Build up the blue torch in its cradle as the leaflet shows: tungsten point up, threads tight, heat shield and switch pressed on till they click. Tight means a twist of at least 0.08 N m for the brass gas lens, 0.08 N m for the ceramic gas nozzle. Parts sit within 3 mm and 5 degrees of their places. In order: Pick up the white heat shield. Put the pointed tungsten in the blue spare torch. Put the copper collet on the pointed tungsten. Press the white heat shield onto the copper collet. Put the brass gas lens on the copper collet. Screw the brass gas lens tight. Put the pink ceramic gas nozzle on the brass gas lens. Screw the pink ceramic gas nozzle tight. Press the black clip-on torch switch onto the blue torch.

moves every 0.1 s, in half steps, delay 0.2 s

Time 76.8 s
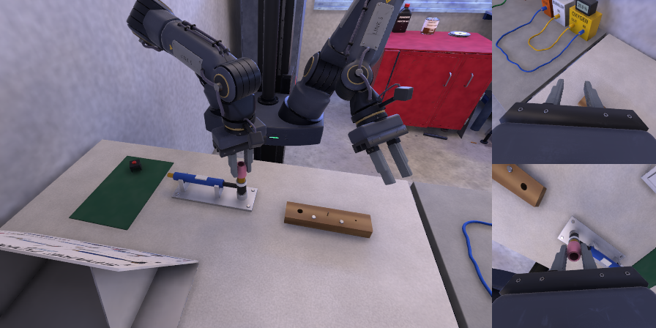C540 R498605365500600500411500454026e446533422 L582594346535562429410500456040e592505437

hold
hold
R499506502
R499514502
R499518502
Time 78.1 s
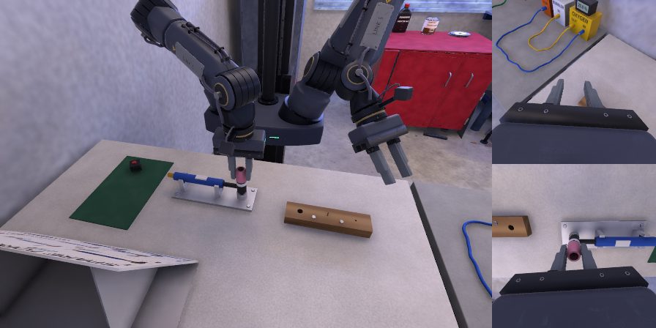C540 R498609365501600500410500544026e450529423 L582594346535562429410500456040e592505436

R501502503500608500500
R501502503500606500500
R502502501499608502500
R502502501500606500500
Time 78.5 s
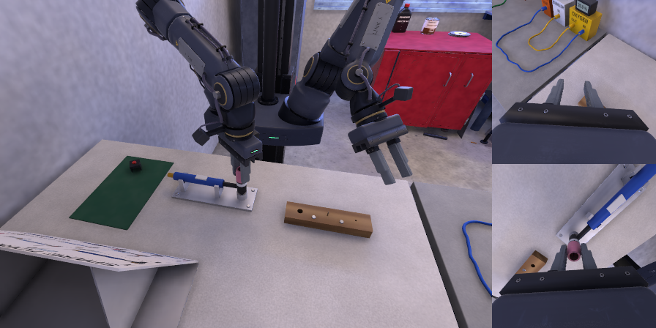C540 R498609365501600500460500592026e454526425 L582594346535562429410500456040e592505437

R502502501500604500500
R502502501500606500500
R502502501500608500500
R502502501500606500500
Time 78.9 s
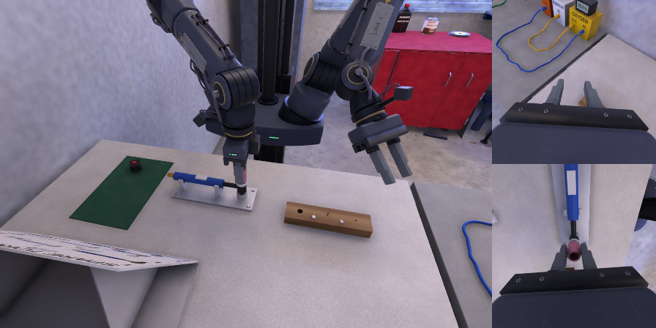C540 R498609365500600500538500592026e460522427 L582594346535562429410500456040e592505437

R502502501499606502500
R502502501499606502500
R500502500498606499500
R500502500498606499500
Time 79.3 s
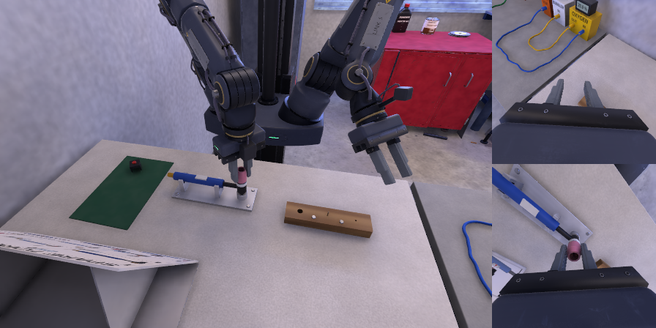C540 R498609365500600500596500527026e466520429 L582594346535562429410500456040e592505437

R500502500500606500500
R502502501499608502500
R502502501499608502500
R500502500497608501500
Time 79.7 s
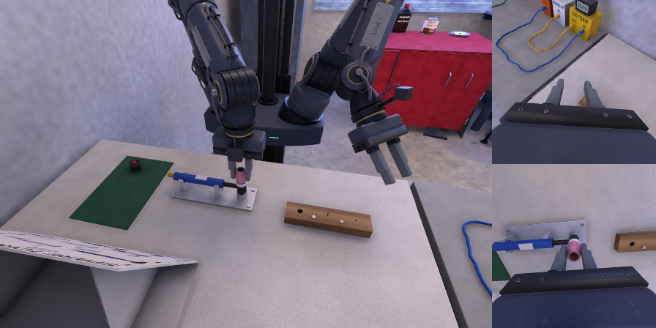C540 R498609365500600501591500459026e472518431 L582594346535562429410500456040e592505437

R499502502498606499500
R499502502498606499500
R499502502499606502500
R499502502500606500500
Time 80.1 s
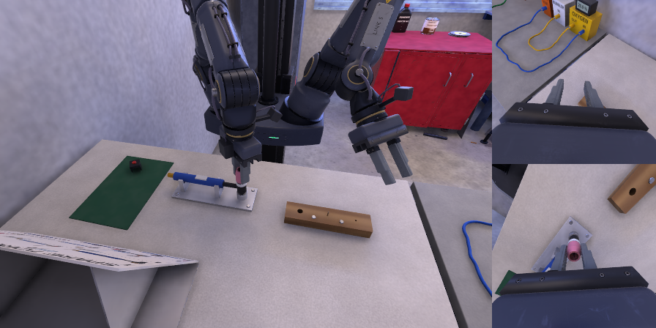C540 R498609365500600500533500406026e479517433 L582594346535562429410500456040e592505437

R499502502498608499500
R499502502499608502500
R499502502500606500500
R499502502500606500500
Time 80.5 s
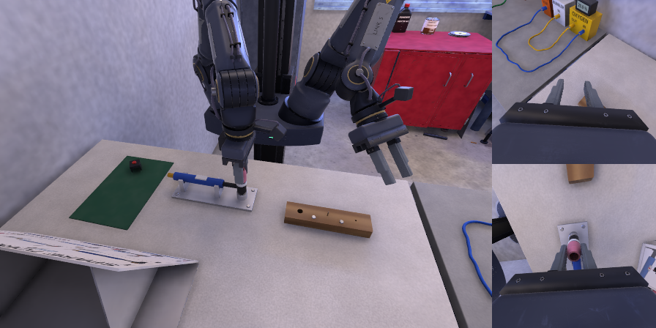C540 R498609365500600500455500411026e487517435 L582594346535562429410500456040e592505437

R501502503499598502500
R501502503499562502500
hold
hold
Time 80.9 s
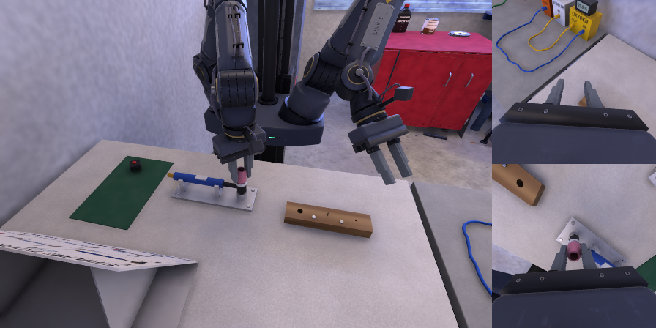C540 R498610365500600500406500465026e493518436 L582594346535562429410500456040e592505437

hold
R499502502498500499510
R499502502498500499508
hold
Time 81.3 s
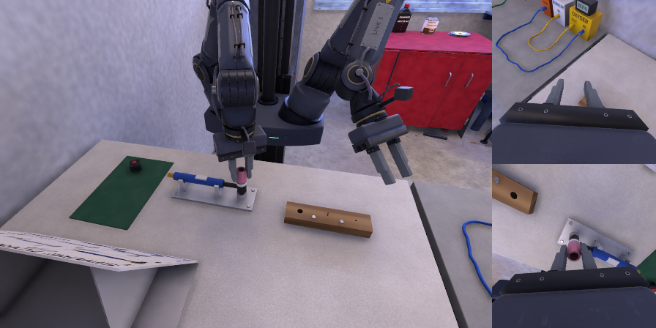C540 R498610365500600500405500468026e493518436 L582594346535562429410500456040e592505437

R499502502500500500500
hold
hold
R501498503500476500500
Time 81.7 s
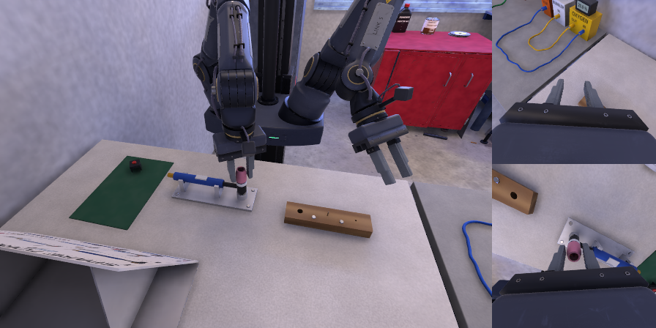C540 R498610365500600500405500468034e493519436 L582594346535562429410500456040e592505437

R501498503500434500500
R498498503498404499500
R496498502498394499500
R498498503500396500500
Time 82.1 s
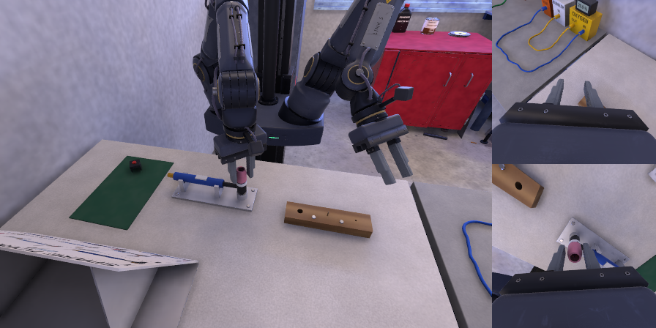C540 R498610365500600500421500438034e489518435 L582594346535562429410500456040e592505437

R499498502500394500500
R499500502501394498500
R499498502501392498500
R499498502500392500500
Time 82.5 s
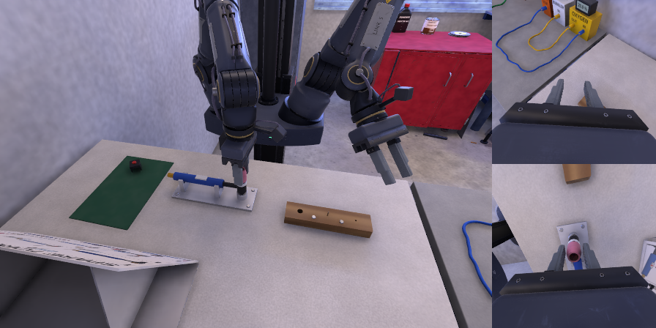C540 R498610365500600500489500401034e482517434 L582594346535562429410500456040e592505437

R498498503500394500500
R498500503500396500500
R499500502500396500500
R499498502501396498500
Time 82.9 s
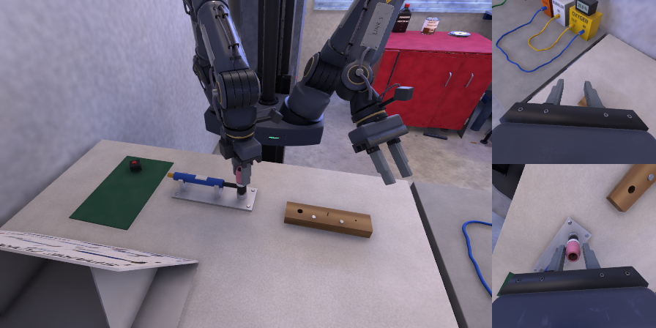C540 R498610365500600500565500424034e474518432 L582594346535562429410500456040e592505437

R499498502501396498500
R499498502498394499500
R499498502498394499500e465510489
R498500503500396500500
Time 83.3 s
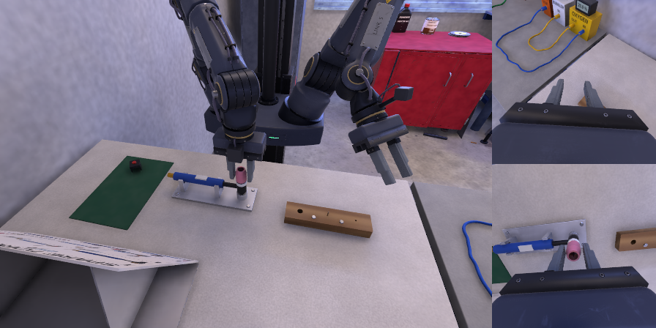C540 R498610364500600500600500495034e468519430 L582594346535562429410500456040e592505437

R498500503500394500500
R499500502500392500500
R499498502500394500500
R499498502500396500500
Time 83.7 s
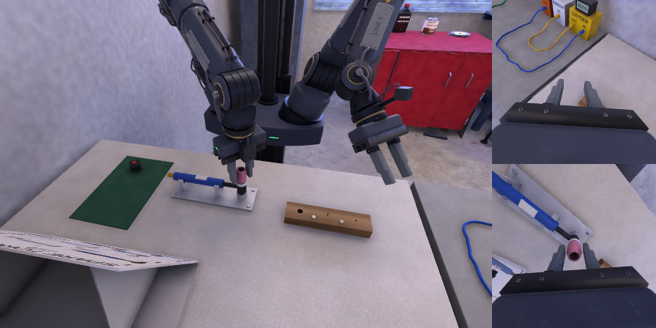C540 R498610365500600500573500569034e461522427 L582594346535562429410500456040e592505437

R499498502500396500500
R499500502500394500500
R498500503500394500500
R500498504501396498500
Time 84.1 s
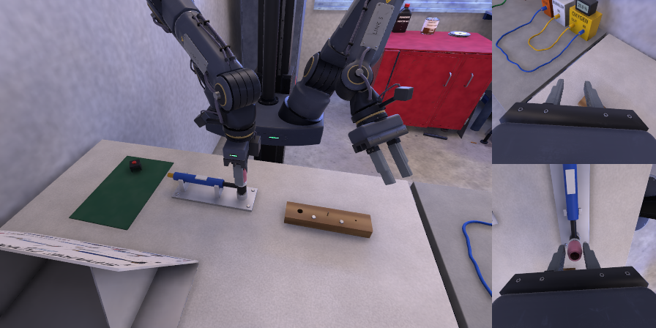C540 R498610364500600500501500600034e456525425 L582594346535562429410500456040e592505437

R501498503501394498500
R499498502498394499500
R499500502498394499500
R499500502500396500500
